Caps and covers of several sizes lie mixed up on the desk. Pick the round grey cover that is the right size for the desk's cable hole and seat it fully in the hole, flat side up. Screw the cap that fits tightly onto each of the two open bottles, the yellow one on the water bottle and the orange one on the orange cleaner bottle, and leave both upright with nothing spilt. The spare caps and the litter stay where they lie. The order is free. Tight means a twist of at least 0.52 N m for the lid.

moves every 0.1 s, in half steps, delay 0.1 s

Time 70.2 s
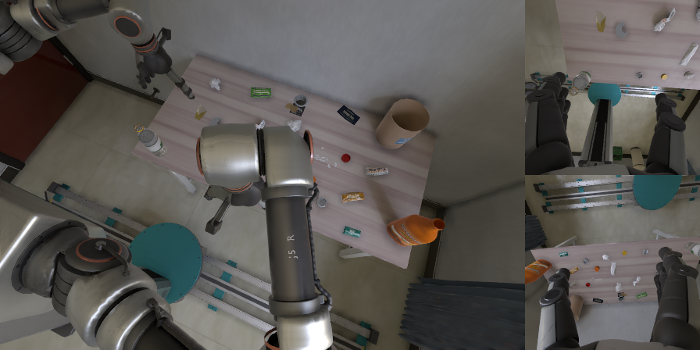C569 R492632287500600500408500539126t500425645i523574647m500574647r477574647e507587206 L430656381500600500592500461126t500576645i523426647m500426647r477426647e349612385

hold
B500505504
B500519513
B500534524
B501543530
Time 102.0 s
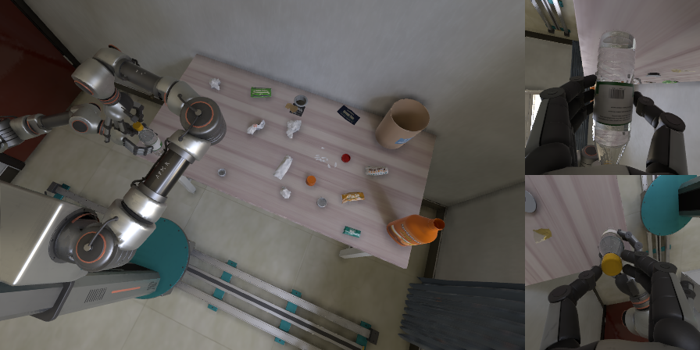C569 R388695372500600500443500418028t500476645i523520647m500522647r477602629e465641340 L388729371587548488514500599049t500536644i523471646m500469646r477472646e256710369

Rt500500501i500494500m500499500
Rt500499500i500494500
Rt500507497i500495498m500494498r500499501
Rt500520492i500488494m500486495r500496503
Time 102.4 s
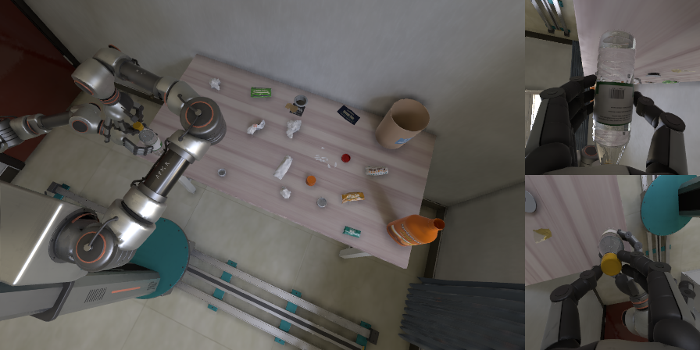C569 R388695372500600500443500418027t500476646i523515648m500521647r477602629e465641340 L388729371587548488514500599049t500536644i523471646m500469646r477472646e256710369

Rt500521492i500487494m500485495r500494505
Rt500521492i500485494m500485495r500494505
Rt500523490i500483492m500482493r500494505
Rt500525488i500480491m500480492r500494505
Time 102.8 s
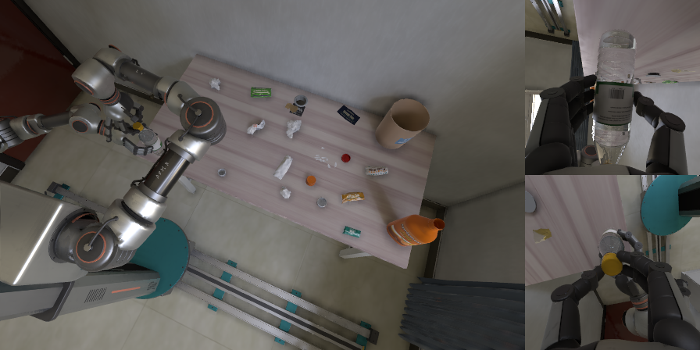C569 R388695372500600500443500418022t500480644i523515646m500519646r477597634e465641340 L388729371587548488514500599049t500536644i523471646m500469646r477471646e256710369

Rt500528486i500478490m500477491r500493504
Rt500529485i500477489m500477490r500493504
Rr500493504
Rr500493504
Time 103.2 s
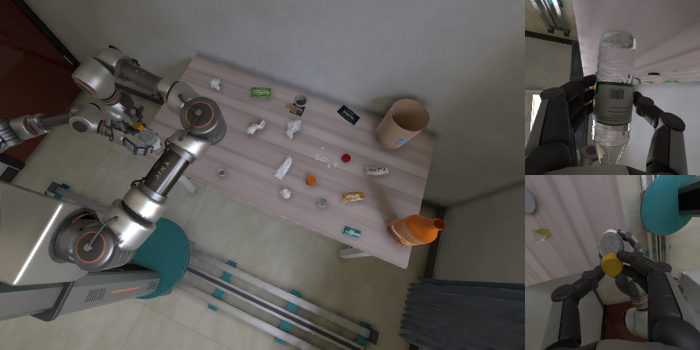C569 R388695372500600500443500418021t500480644i523515646m500519646r477588639e465641340 L388729371587548488514500599049t500536644i523471646m500469646r477471646e256710369

hold
R502496500r500493503
Rr500494503
hold
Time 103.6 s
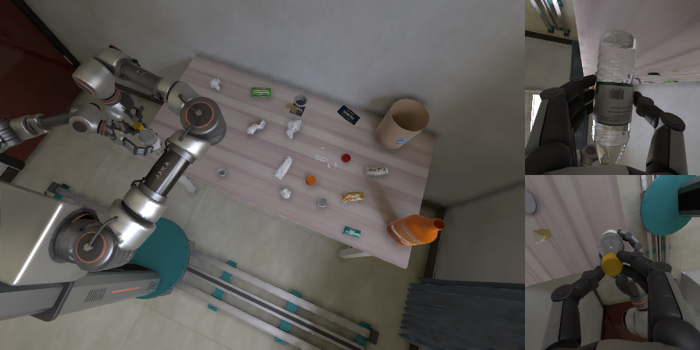C569 R388695372500600500443500418021t500480644i523515646m500519646r477581643e465641340 L388728371587548488514500599049t500536644i523471646m500469646r477471646e256710369

Lm500514497r500515496
hold
R500498498500504498500
R500498500500532500500
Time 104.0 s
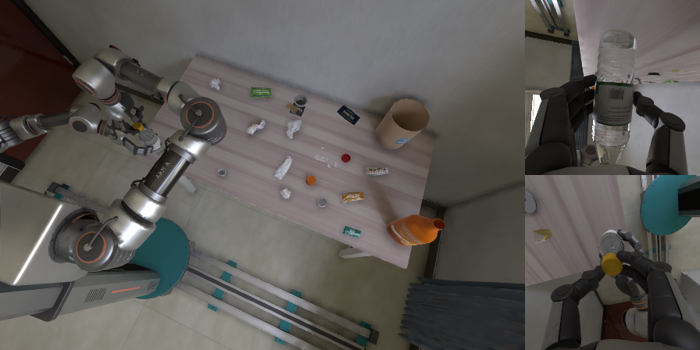C569 R388695372500600500443500418021t500480644i523515646m500519646r477578645e465641340 L388728371587548488514500599049t500536644i523471646m500469646r477471646e256710369

R503498504500556500500
R502498502500542500500
R500496500500516500500
hold
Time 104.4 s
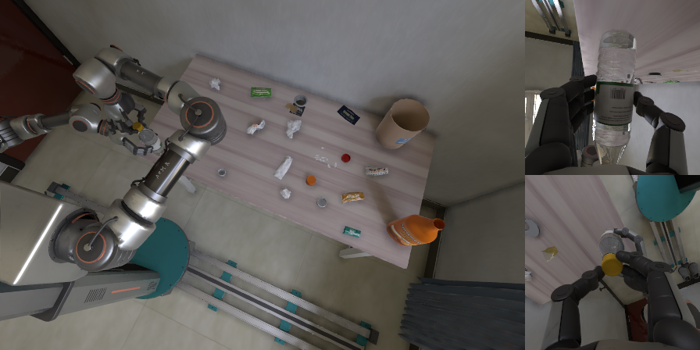C569 R388695372500600500423500437021t500480644i523514646m500519646r477578645e465640339 L388728370587548487515500599049t500536644i523471646m500470646r477472646e256710369

R500498500
R500498500500504500500
R500498500500512500500
R502498500502518498500
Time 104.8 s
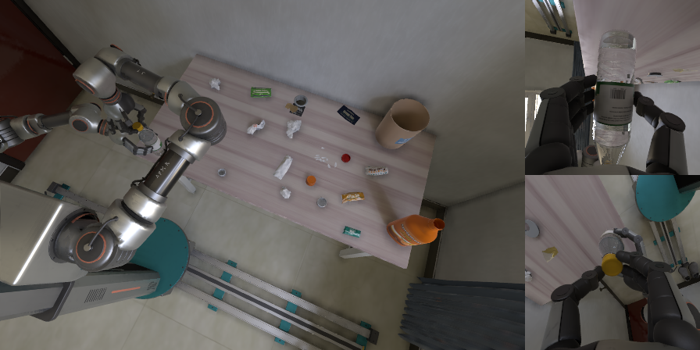C569 R388695372499600499422499437021t500480644i523514646m500519646r477578645e465640340 L388728370587548486516500599049t500536644i523471646m500470646r477472646e256710370

R502498500502516498500
R500498500
hold
hold
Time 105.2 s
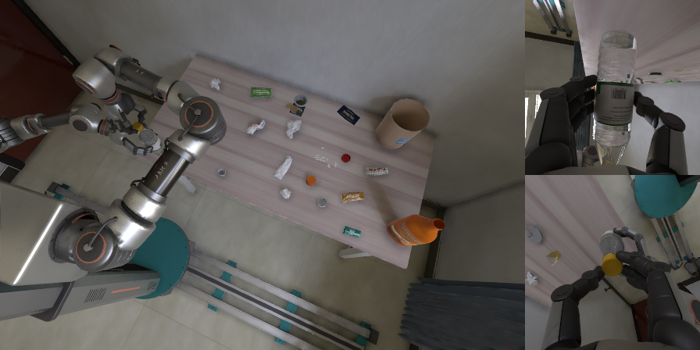C569 R389695372500600500418500442021t500480644i523514646m500519646r477578645e465640340 L388728370587548486516500599048t500536644i523472646m500470646r477472646e256710370

R500498500500504500500t500522490i500484493m500482493 Lt500477494i500511497m500509498r500511497
Rt500508497i500494498m500494498 Lt500492499i500504500m500503500r500504500
Rt500499500i500501500m500501500 Lt500501500i500499500m500499500r500499500
Rt500499500i500501500m500501500 Lt500501500i500498500m500499500
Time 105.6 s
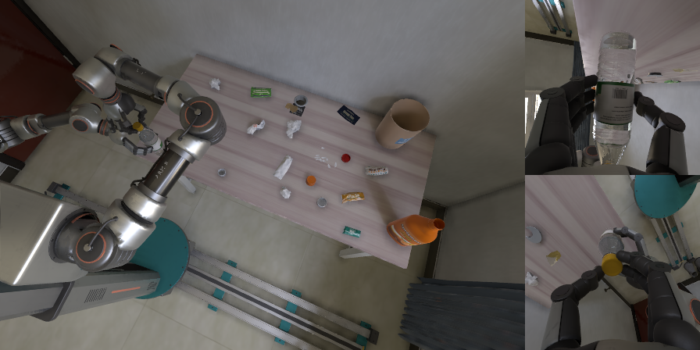C569 R389695372500600500418500442022t500480644i523515646m500520646r477578645e465640340 L388728370587548487516500599050t500537645i523471646m500469646r477470646e256710370

Rt500499500i500502500m500501500 Lt500501500i500498500m500498500r500499500
Rt500498500i500502500m500502500 Lt500501500i500497500m500498500r500499500
Rt500495500i500508500m500505500r500505498 Lt500504500i500493500m500494500r500494500
Rt500487500i500518500m500512500r500513493 Lt500511500i500486501m500487501r500485500
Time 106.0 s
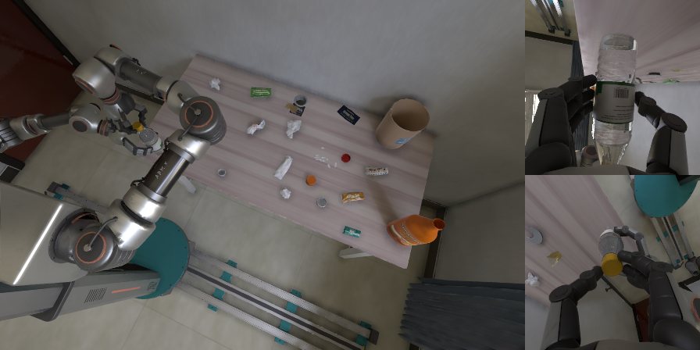C569 R389695372500600500418500443028t500477644i523517646m500522646r477578645e465640340 L388728371587548488514500599056t500540645i523469646m500466646r477467646e256710369

Rt500485500i500518500r500514492 Lt500517500i500482501m500483501r500480500
Rt500488500i500510500m500507500r500513492 Li500483500m500485500r500483500
Rt500495500m500502500r500512492 Lt500508500r500491500
Rt500501500r500510492 Lt500502500m500495500
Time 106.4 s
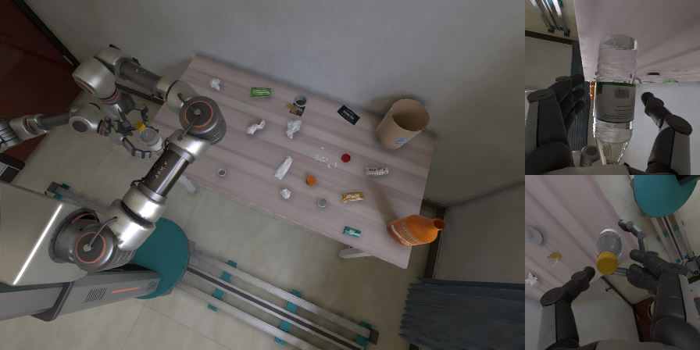C569 R389695372500600500417500444052t500463645i523533647m500533647r477593636e465640340 L388728371587548488514500599088t500555645i523450647m500449647r477448647e256710369

Rr500507494
Li500499500
R500498500r500504496 L498498500
R500492500 L490496501e490490503
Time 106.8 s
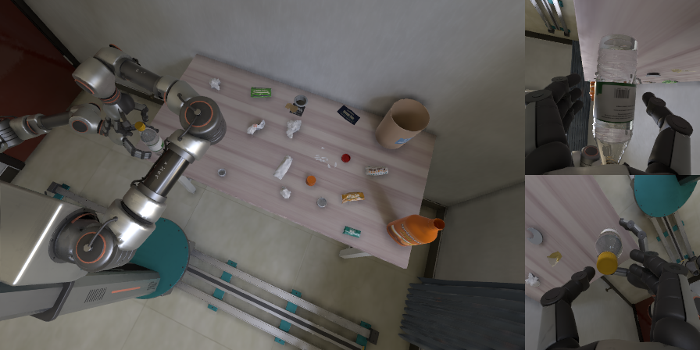C569 R389695372500600500417500444051t500465645i523533647m500533647r477599632e465640340 L388728371587548488514500599092t500555645i523446646m500446647r477446647e256710369

R500486500 L480494503
R500474498500498500500e501478496 L462490505
R499462496500496500500 L446484507
R501456490500488500500 L435476509
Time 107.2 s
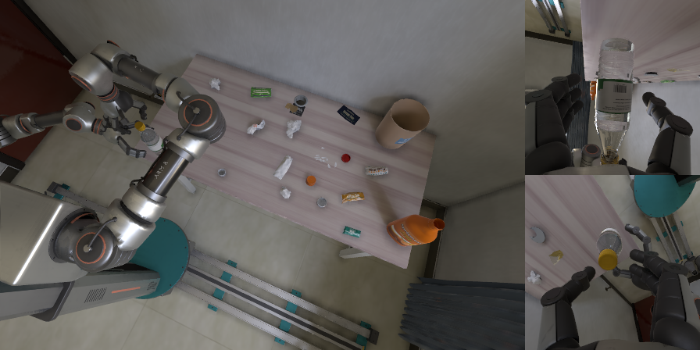C569 R389691372500600500418500443050t500465645i523533647m500533647r477599632e465637339 L382727372587548488514500599092t500555645i523446646m500446647r477446647e251707369

R504454481500478500500 L428470508
R506458471500466500500 L430456503
R509462462500456500500 L437442498
R510462456500450500500 L444426491
